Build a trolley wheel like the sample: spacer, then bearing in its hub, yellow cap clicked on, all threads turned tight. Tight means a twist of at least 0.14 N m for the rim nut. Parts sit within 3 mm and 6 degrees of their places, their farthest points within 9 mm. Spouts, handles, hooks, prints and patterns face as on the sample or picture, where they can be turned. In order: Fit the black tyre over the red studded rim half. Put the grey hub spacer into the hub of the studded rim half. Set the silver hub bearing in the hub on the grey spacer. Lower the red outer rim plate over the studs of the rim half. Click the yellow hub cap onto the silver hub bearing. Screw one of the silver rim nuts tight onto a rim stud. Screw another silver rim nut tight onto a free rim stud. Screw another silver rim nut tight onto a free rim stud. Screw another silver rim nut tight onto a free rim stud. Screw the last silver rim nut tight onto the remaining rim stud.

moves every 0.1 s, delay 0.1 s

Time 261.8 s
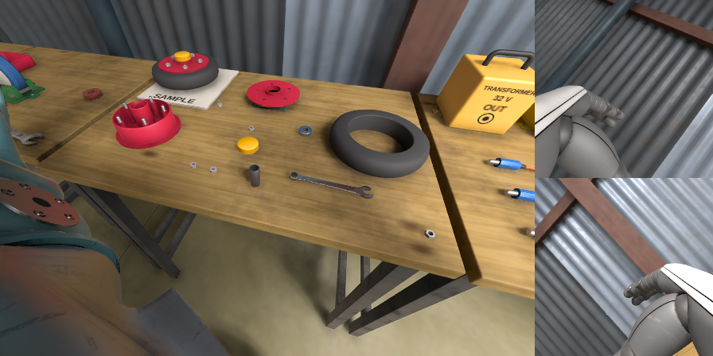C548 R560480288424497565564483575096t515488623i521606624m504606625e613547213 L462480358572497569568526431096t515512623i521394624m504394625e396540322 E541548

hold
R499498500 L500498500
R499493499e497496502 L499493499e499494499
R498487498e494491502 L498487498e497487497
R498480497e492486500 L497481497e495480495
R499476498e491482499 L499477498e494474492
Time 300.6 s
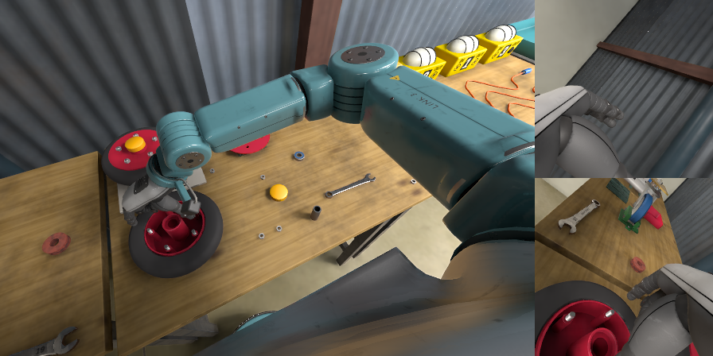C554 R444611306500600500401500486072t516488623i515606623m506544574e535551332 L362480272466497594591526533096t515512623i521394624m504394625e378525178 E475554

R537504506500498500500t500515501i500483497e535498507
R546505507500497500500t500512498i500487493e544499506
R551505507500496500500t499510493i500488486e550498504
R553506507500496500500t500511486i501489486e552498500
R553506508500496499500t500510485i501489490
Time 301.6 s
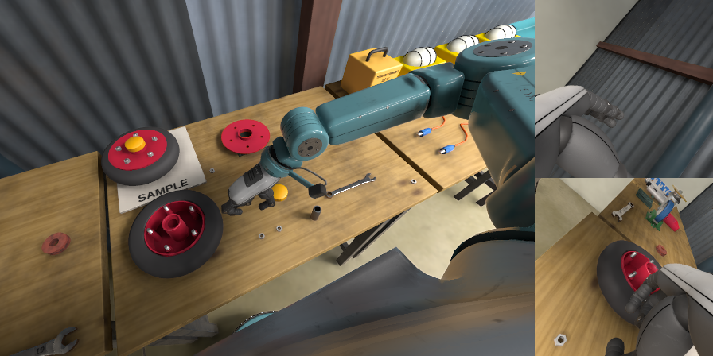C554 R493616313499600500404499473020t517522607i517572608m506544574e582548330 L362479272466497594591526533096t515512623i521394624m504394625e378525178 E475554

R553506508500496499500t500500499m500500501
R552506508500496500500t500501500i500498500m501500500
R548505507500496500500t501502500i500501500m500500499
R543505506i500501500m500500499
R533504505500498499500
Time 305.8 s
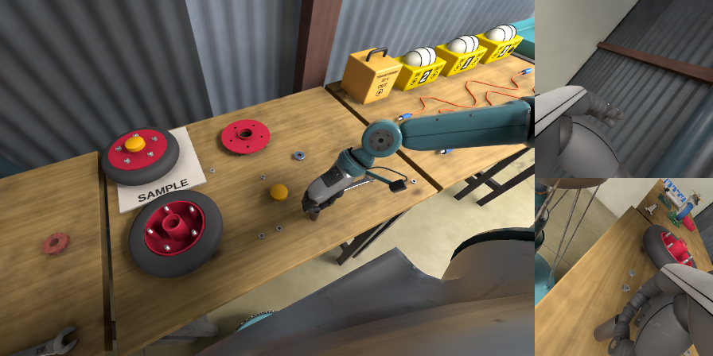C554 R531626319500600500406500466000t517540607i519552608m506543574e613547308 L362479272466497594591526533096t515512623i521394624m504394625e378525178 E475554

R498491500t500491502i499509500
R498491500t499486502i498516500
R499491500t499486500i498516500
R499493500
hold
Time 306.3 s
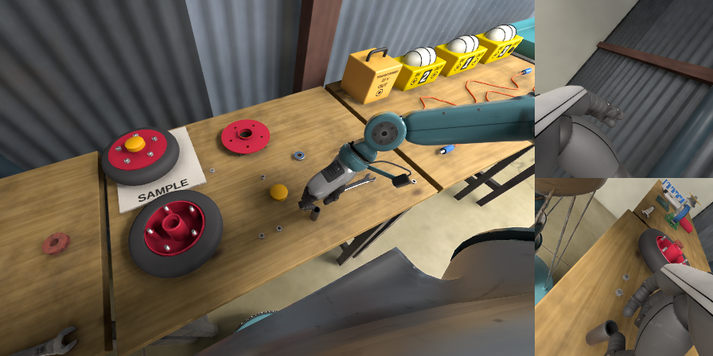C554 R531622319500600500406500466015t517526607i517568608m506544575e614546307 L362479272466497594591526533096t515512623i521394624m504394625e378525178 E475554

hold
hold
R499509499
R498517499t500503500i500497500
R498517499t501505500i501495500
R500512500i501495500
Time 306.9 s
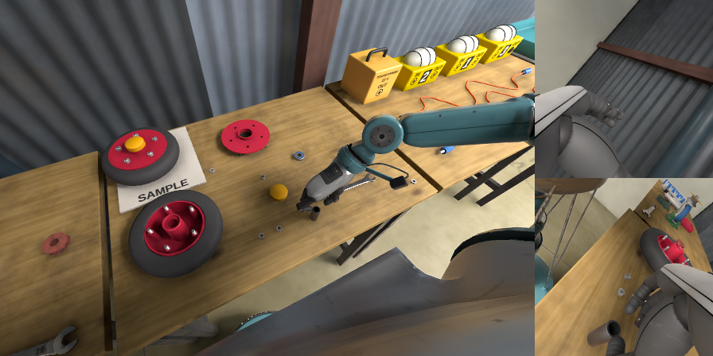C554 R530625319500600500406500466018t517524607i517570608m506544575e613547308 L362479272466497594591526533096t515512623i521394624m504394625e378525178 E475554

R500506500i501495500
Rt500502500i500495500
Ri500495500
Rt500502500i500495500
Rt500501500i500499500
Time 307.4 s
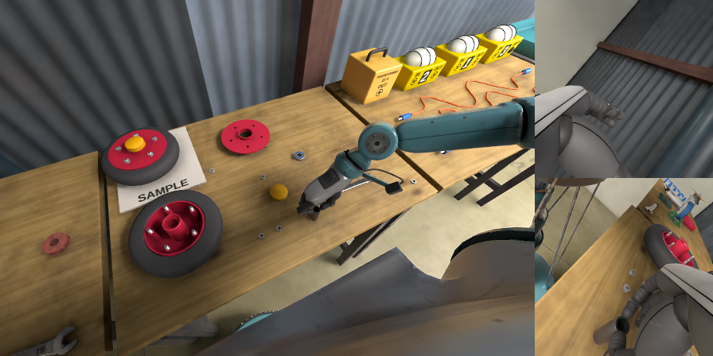C554 R530628319500600500406500466009t517529607i518562608m506544575e612548309 L362479272466497594591526533096t515512623i521394624m504394625e378525178 E475554

Rt501502498i501497498m500500499
Rt500505497i501494496m500500497
Ri501495497
Rt500503499i501496498m500500497
Rt500503498i501495497m500500497
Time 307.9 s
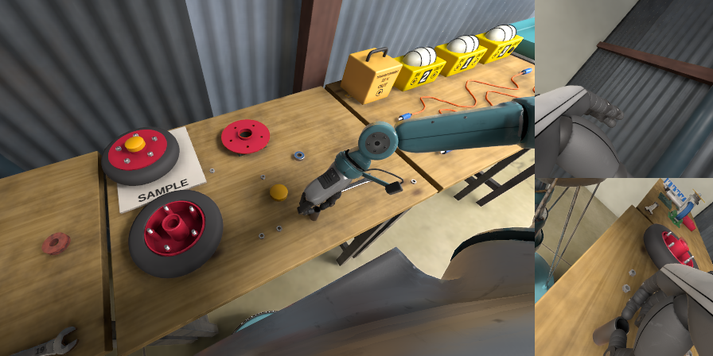C554 R530628319500600500406500466007t518530606i518561608m506544572e612548309 L362479272466497594591526533096t515512623i521394624m504394625e378525178 E475554

Rt500503498i501494497m500500497
Rt500504498m500500497
hold
R498495499t500505497i501492496m500500497
R494485499t501507497i502490496m500500497
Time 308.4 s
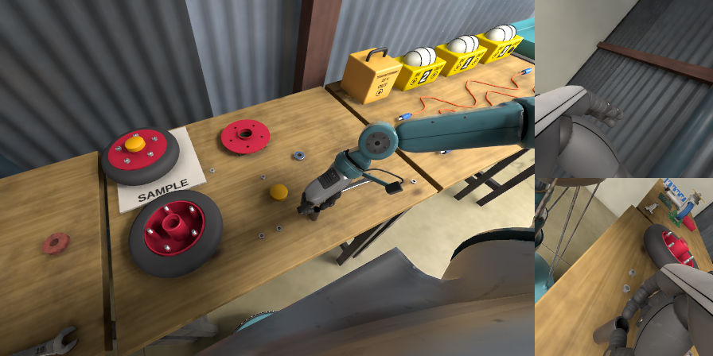C554 R530628319500600500406500466007t518531606i518562608m507544568e612548309 L362479272466497594591526533096t515512623i521394624m504394625e378525178 E475554

R485474498500501500500
R475466497t500508496i502489495m500500497
R466463496500502500500
R460465495500503500500e475492524
R455471494500503500500i502490495m500501499
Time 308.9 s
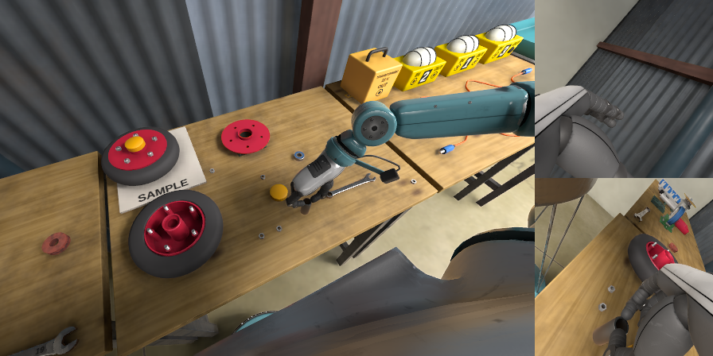C554 R520614318500600500405500468007t518531607i518561608m507544564e609546312 L362479272466497594591526533096t515512623i521394624m504394625e378525178 E475554

R451478494500504500500
R448485494500504501500
R447490494500504501500
R447494493500503501500e447498524
R446497493500503500500e445498521
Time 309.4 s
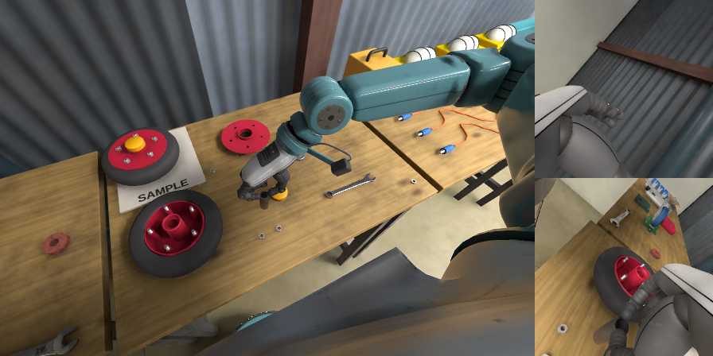C554 R495604315500600500404501474007t518531607i518561609m507545563e588544328 L362479272466497594591526533096t515512623i521394624m504394625e378525178 E475554

R446500493500503500500e444500516
R446502493500503501500e445503511
R446503493500503501500e446504506
R446505493500503501500e446506502
R449506494500503501500e450506498
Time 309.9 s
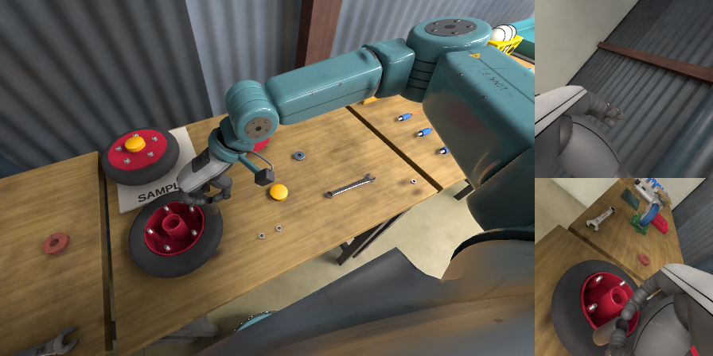C554 R467604311501600500402501479007t518531607i518561609m507545563e559544335 L362480272466497594591526534096t515512623i521394624m504394625e378525178 E475554

R455507495501503501500
R465506496
R476505498
R486503499
hold
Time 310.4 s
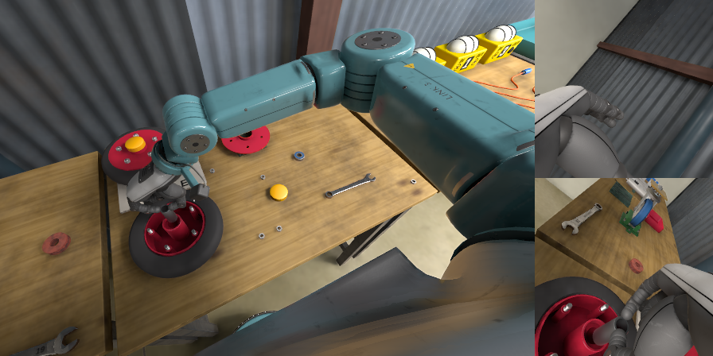C554 R446607309500600501402500482007t518531607i518561609m507545563e538547334 L362480272466497594591526533096t515512623i521394624m504394625e378525178 E475554

R499500500
hold
hold
R501506500499501499500
R503511499
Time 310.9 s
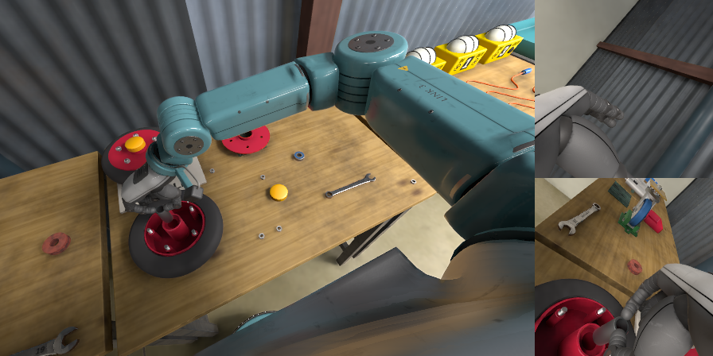C554 R444607308500600501402500482007t518531607i518561609m507545563e536547333 L362480272466497594591526533096t515512623i521394624m504394625e378525178 E475554

R502512499499500499500
R501509500
R500507500
R501506500
hold
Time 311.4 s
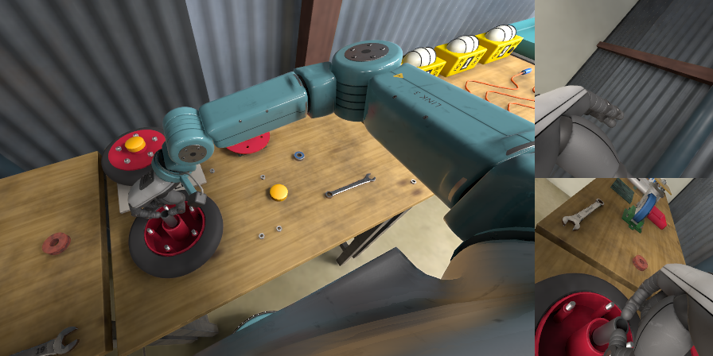C554 R445612308501600500402501483007t518531607i518561609m507545563e536550333 L362480272466497594591526533096t515512623i521394624m504394625e378525178 E475554

hold
R500500500
hold
hold
R500505500
R500511500
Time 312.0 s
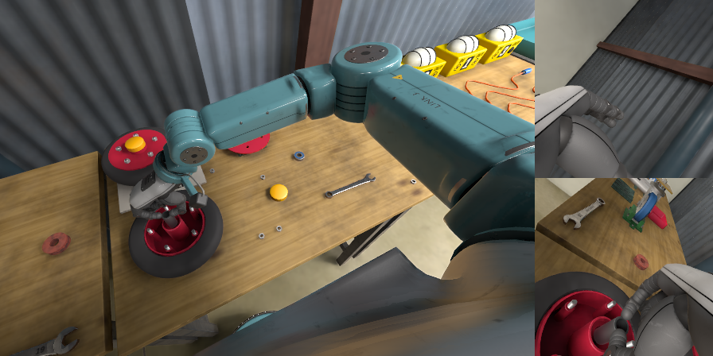C554 R445613308501600500402501483007t518531607i518561608m507545563e536551333 L362480272466497594591526533096t515512623i521394624m504394625e378525178 E475554

R500514500
R500513500
R500510500
R500507500t500506497i501492496
Rt500502499i500497499
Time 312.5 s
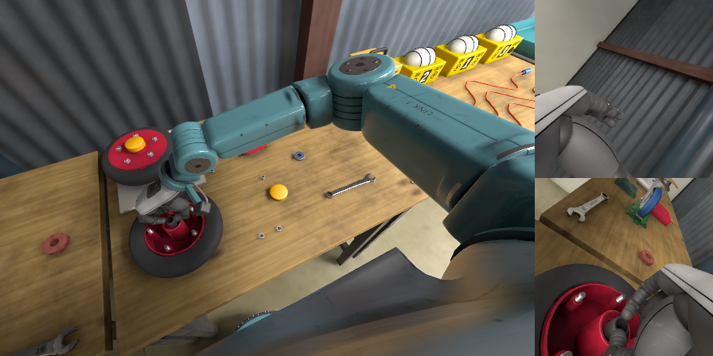C554 R445619308501600499402501483007t518531607i518561609m507545563e536554332 L362480272466497594591526533096t515512623i521394624m504394625e378525178 E475554

R500501500t500499500i500501500
Rt500498500
Rt500497500i500503500
Rt499494500i499507499m500499504
Rt499493499i499509499m500500506
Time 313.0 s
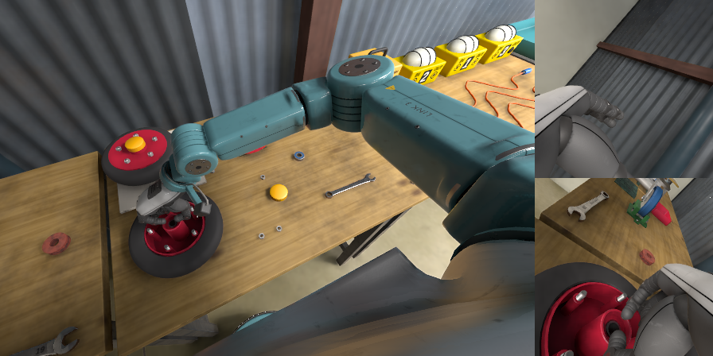C554 R445620308501600500402501483010t517528607i518563609m507545563e536555332 L362480272466497594591526533096t515512623i521394624m504394625e378525178 E475554

Rt499496499m500500506
Rm500500506
Ri500501500m500499505
Rm500499504
Rm500500503
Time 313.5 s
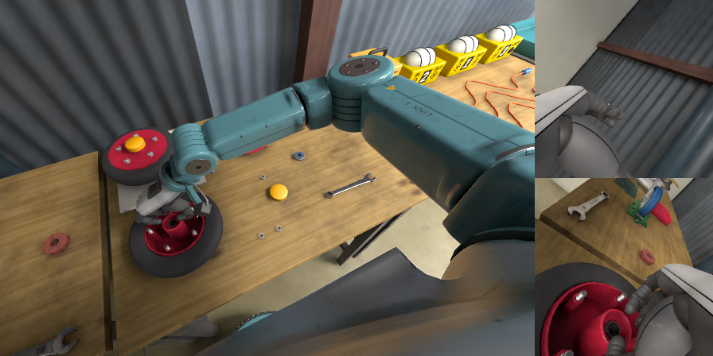C554 R445620308501600500402501483019t516523606i517571608m507544572e536555332 L362480272466497594591526533096t515512623i521394624m504394625e378525178 E475554

hold
hold
R505493504500501500500
R512486510500503500500e514488506
R524485520500505500500e528486508
R535489529500507500500t500497500i499503500e540489508
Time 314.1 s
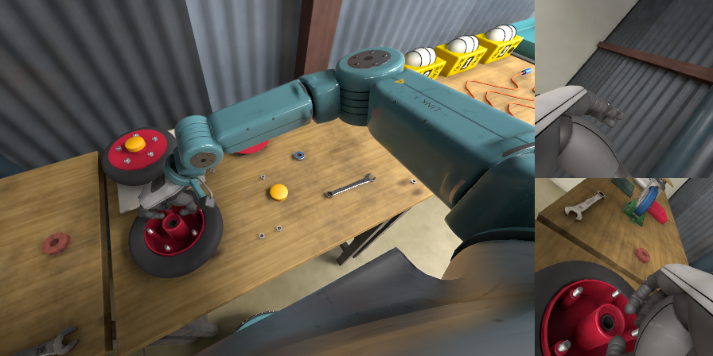C554 R448616311501600500401501485019t516523606i517571608m507544574e539553333 L362479272466497594591526533096t515512623i521394624m504394625e378525178 E475554

R541492534500510500500t499494500i499506500e546492505
R543495534500511500500i499505500e547493502
R543496534500511500500t500496500
R543498535500511500500
R542499535500511500500
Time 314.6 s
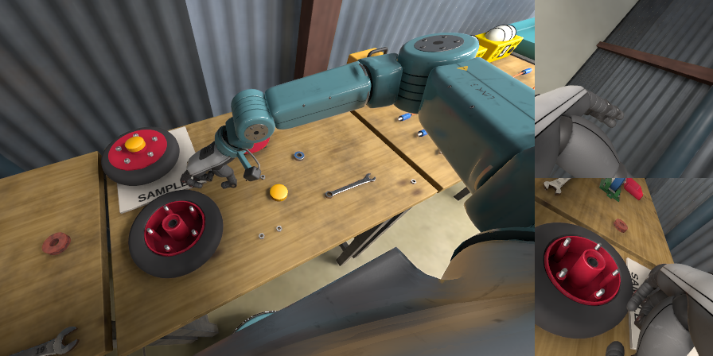C554 R470613328500600500400500503027t516518606i516576608m507544574e562548335 L362480272466497594591526533096t515512623i521394624m504394625e378525178 E475554

R542500535500510499500
R542500535500510499500
R543501535500511500500e536494488
R543504535500511500500
R542507535500512500500
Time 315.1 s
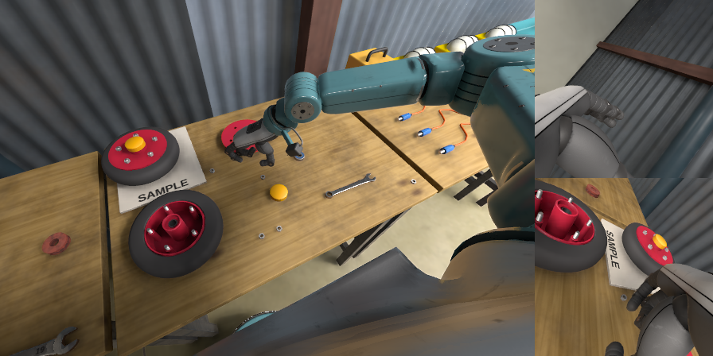C554 R492613346500600500403500522028t516517606i516576608m507544574e583547330 L362479272466497594591526533096t515512623i521394624m504394625e378525178 E475554

R541511534500512499500
R541514533500512500500
R540517533501511500500
R539521531501510500500
R534523528500509499500e507504495
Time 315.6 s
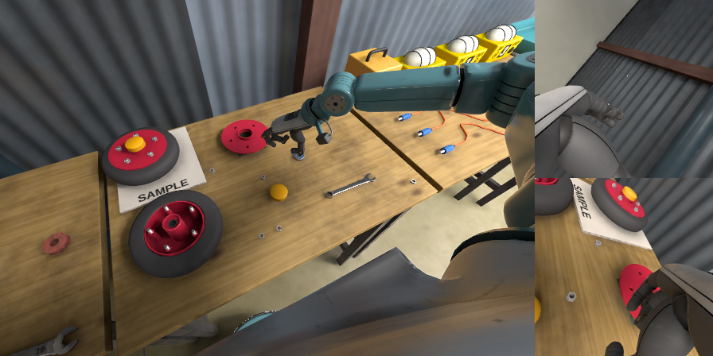C554 R513620364500600500409500542028t516517606i516576608m507544574e595548323 L362479272466497594591526533096t515512623i521394624m504394625e378525178 E475554

R529523524500507500500e504504497
R520518517500504500500
R514513511501502500500
R506505505501501500500
R502502502
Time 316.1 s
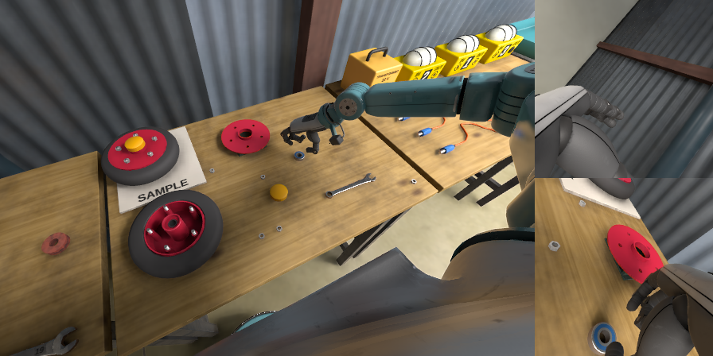C554 R525629373500600500413500550028t516517606i516576608m507544574e597550321 L362479272466497594591526533096t515512623i521394624m504394625e378525178 E475554

hold
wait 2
R500506498
R500513496
R501516497
R501514499t500503500i500497500
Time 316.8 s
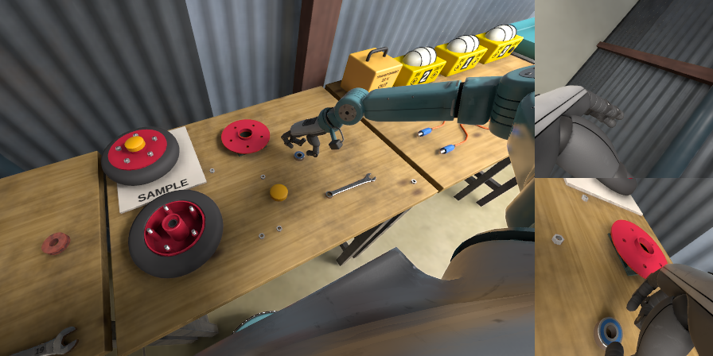C554 R525632372500600500413500550028t516517606i516576608m507544574e597552321 L362479272466497594591526533096t515512623i521394624m504394625e378525178 E475554

R500511499t501505500i501495500
R500508500
R500505500i501495500
Rt500502500i500495500
Ri500495500
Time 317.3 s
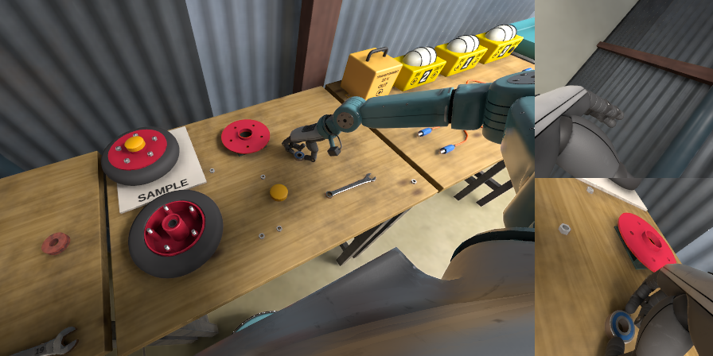C554 R525637372500600500413500550020t517522606i517570608m507544574e596554322 L362479272466497594591526533096t515512623i521394624m504394625e378525178 E475554

Rt499496500i500498500
Rt500502499i501496498m500500499
Rt501508497i502492496m500500497
Rt501513496i502488494
Ri502489496m500500497
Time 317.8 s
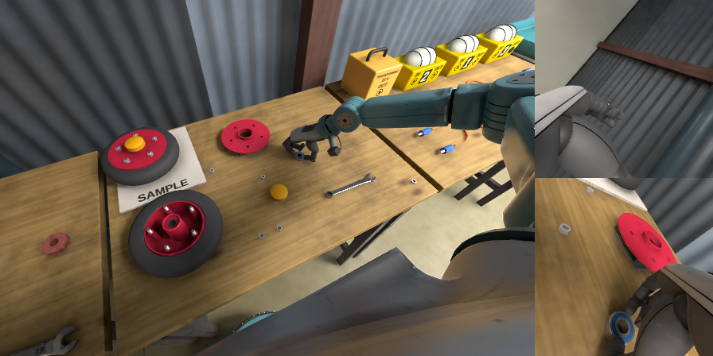C554 R525637372500600500413500550018t517523606i518567607m507544573e596554322 L362479272466497594591526533096t515512623i521394624m504394625e378525178 E475554

Rt500512496i502486495m500500497
Rm500500497
Ri502486494m500500497
hold
Rm500500497
R498496498
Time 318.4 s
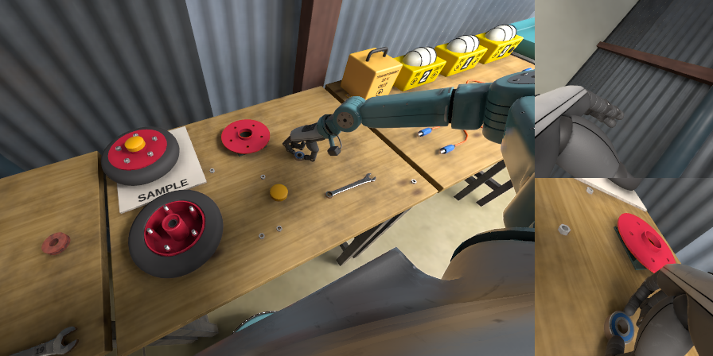C554 R525636372500600500413500550018t517523607i517567608m507544568e596554322 L362479272466497594591526533096t515512623i521394624m504394625e378525178 E475554

R495486496
R488475491501500501500t500512495m500500497
R479467483502500502500
R473466477505500504500
R471468474508500507500m500501499
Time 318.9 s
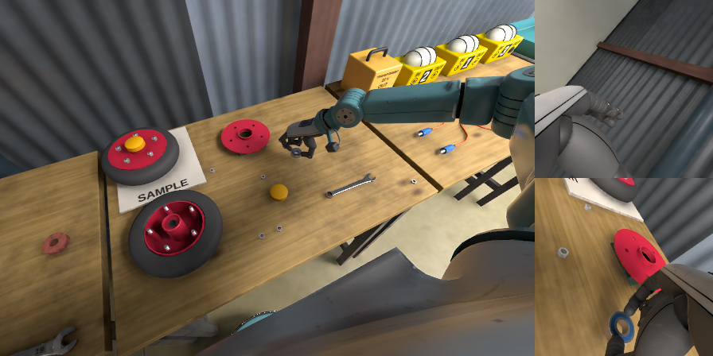C554 R521628368499600502413498550018t517523607i517567608m507544564e598551321 L362479272466497594591526533096t515512623i521394624m504394625e378525178 E475554

R471474473511500510500
R471480473513500511500
R469485472513500511500
R466488470513500512500
R463490468511500510500e488524502
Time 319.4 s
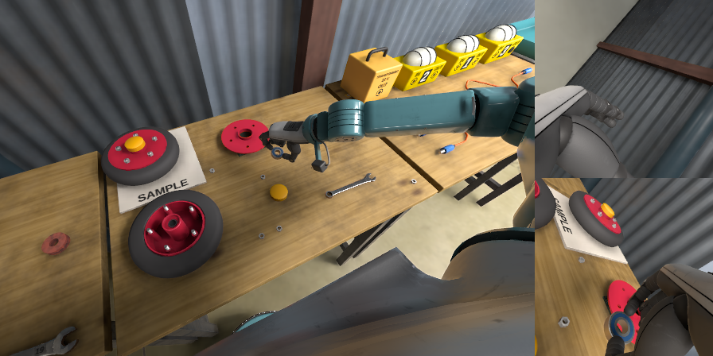C554 R505615355483596521415475547018t517523607i517567608m507545563e601554318 L362479272466497594591526533096t515512623i521394624m504394625e378525178 E475554

R461493467508500507500e478524508
R459495467503500503500e467522514
R458498467498500498500e458519518
R457499468494500494500e449513520
R457500468490500491500e442507520
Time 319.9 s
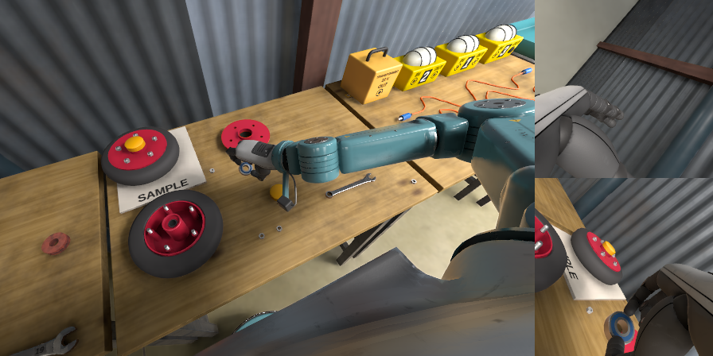C554 R484611338475592530418463544018t517523607i517567608m507545563e588566323 L362479272466497594591526533096t515512623i521394624m504394625e378525178 E475554

R458501469487500489500e439503518
R459501470486500489500e438500513
R459502470487499489500e438499507
R458503469489499490500e439500501
R460505470492500493500e444502495
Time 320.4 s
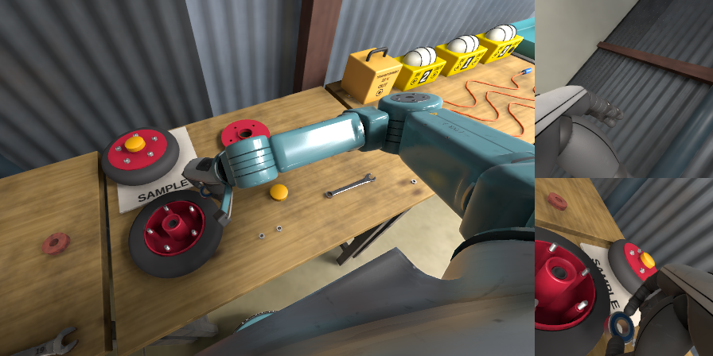C554 R463613322492599509414488549018t517523607i517567608m507545563e557568330 L362479272466497594591526533096t515512623i521394624m504394625e378525178 E475554

R465505473495500496500
R473505479497500498500
R482504485
R489502491
hold
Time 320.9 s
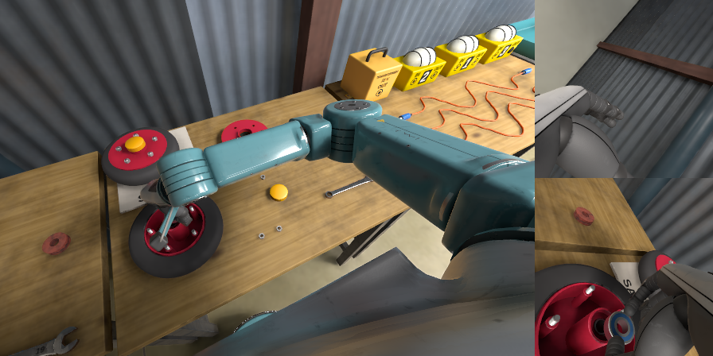C554 R447615309500600500413500550018t517523607i517567608m507545563e535570327 L362480272466497594591526533096t515512623i521394624m504394625e378525178 E475554

hold
hold
R500505500497500501500
R499510500495500501500
R499510501496500501500
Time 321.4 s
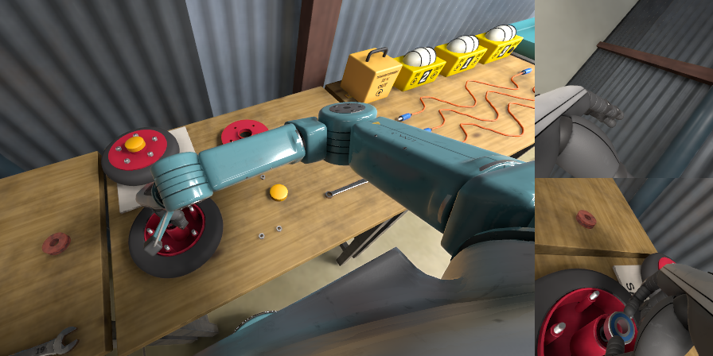C554 R446616308499600499413500550018t517523607i517567608m507545563e534571326 L362480272466497594591526533096t515512623i521394624m504394625e378525178 E475554

R500508501
R500507500
R500506500
R500506500
hold
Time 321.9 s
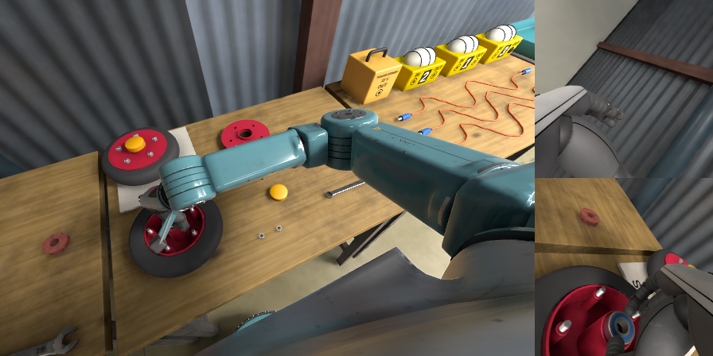C554 R445620308498600495413501550018t517523607i517568608m507545563e536573326 L362479272466497594591526533096t515512623i521394624m504394625e378525179 E475554

hold
R501502500500500499500t500506498i501493498
R501499500t500500501i500499500
Rt500499500i500501500
R500499500t500498500i500502500
R500497500t500497500i500503500
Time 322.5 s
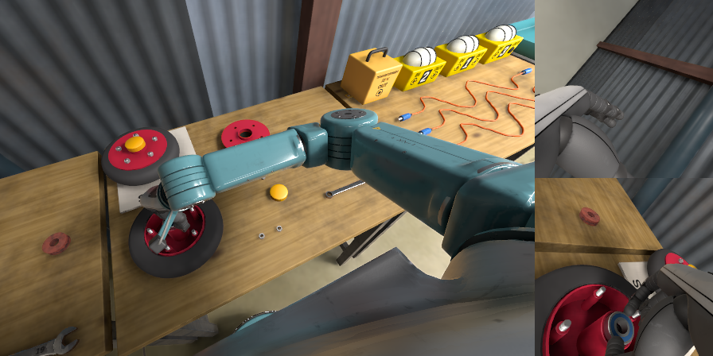C554 R445620308499600495413501550018t517523608i517568608m507545563e536573326 L362480272466497594591526533096t515512623i521394624m504394625e378525178 E475554

R500494500t500496500i500503500
R500494500502500500500t499496500i499506500m500499504
R501496500504500499500t499498499m500498507
R500498500504500499500m500498508
R500499500m500500506
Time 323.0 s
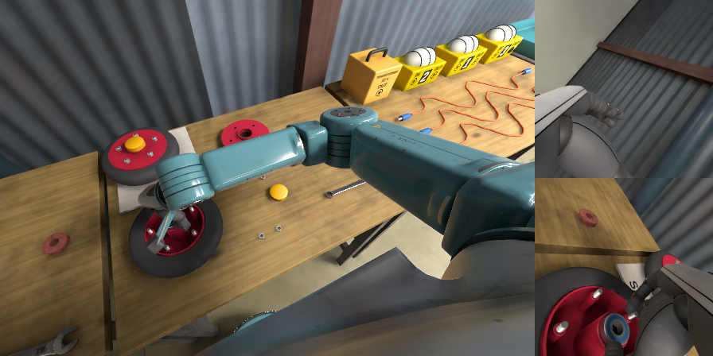C554 R445618308500600498413501550026t516518607i516574608m507544566e535572326 L362479272466497594591526533096t515512623i521394624m504394625e378525178 E475554

Rm500501505
Rt501503500i501497500
Rt501505500i501495500
Ri501494500
Ri500494500
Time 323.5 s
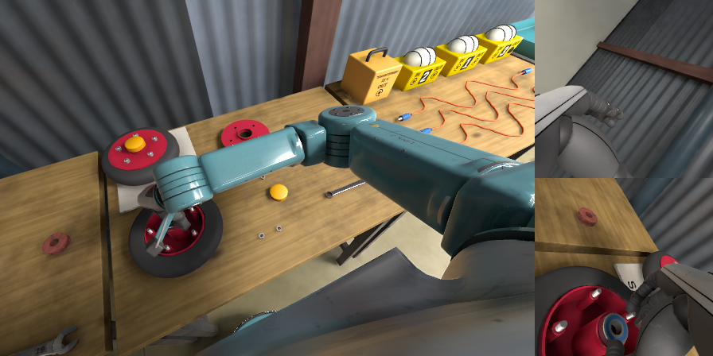C554 R446617308500600500413500550023t516520607i517573608m507544574e534572326 L362480272466497594591526533096t515512623i521394624m504394625e378525178 E475554

Ri500495500
hold
Rt500503500
Rt500504500
hold
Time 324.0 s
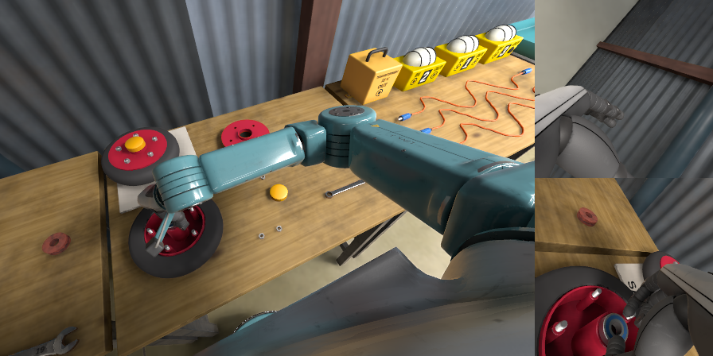C554 R446617308500600500413500550016t517524607i517566608m507544574e534572326 L362480272466497594591526533096t515512623i521394624m504394625e378525178 E475554

Rt500501499i500497499
Rt500501500i500500499
Rt501502499i501497498
Rt501501500i500501500
hold
R500501500
R500503500
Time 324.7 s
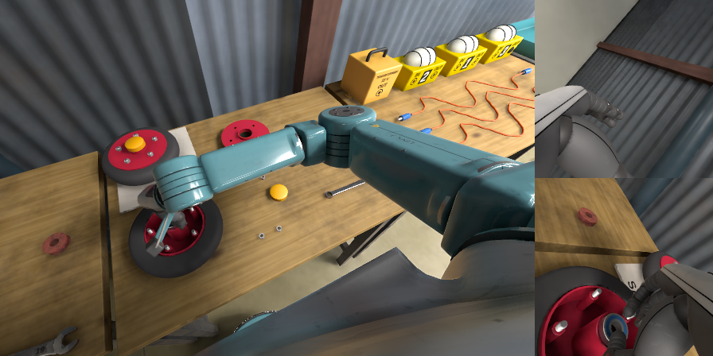C554 R446617308500600500413500550011t518528606i518565607m507544574e534572326 L362480272466497594591526533096t515512623i521394624m504394625e378525178 E475554

R500506500
R500508500e500501500
R500509500
R501510500
R501511500
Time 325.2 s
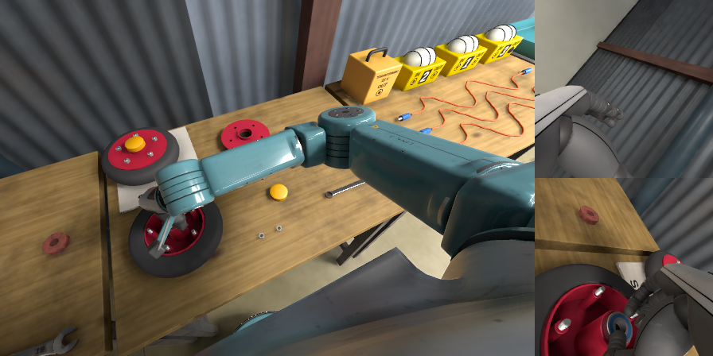C554 R445620308500600500413500550011t518528606i518565607m507544574e534572326 L362479272466497594591526533096t515512623i521394624m504394625e378525178 E475554

hold
R501508500t499499501i499502502
Rt499499502
Ri499502503
hold
R501502501t500499503
R502491503500501499500i499503504
R505478511501502500500
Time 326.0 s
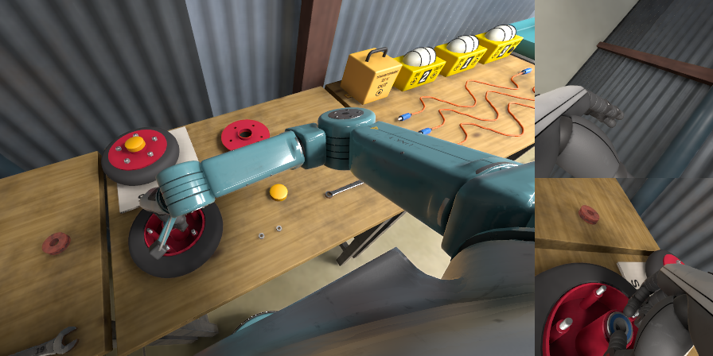C554 R445620308499600500413499550011t517529606i518565607m507544574e534572326 L362479272466497594591526533096t515512623i521394624m504394625e378525179 E475554

R510466522502503501500t500500499i500501500
R514464531503505504500t500495499i500503498e520479513
R517467535506507507500t499490500i499509497
R518473537509507510500t498485504i498514503
R518480537511507511500
